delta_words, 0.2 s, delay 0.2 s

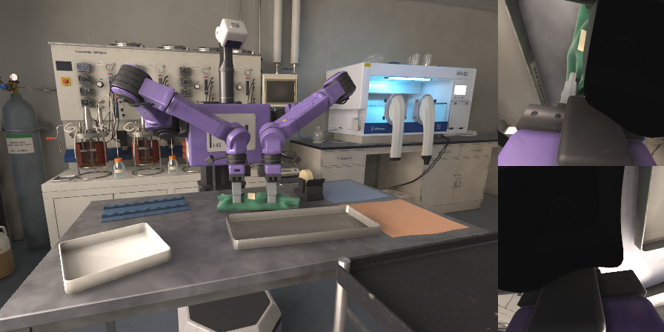R -42 290 874, 0 100 0, 9 0 -100, 12. L 75 291 878, 0 100 0, -6 0 100, 20. Base. Camera 330, 0 20 98, 100 0 0

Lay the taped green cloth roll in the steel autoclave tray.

R up 16 ccw 1 close 5 L up 15 near 1 tipaway 0 close 12
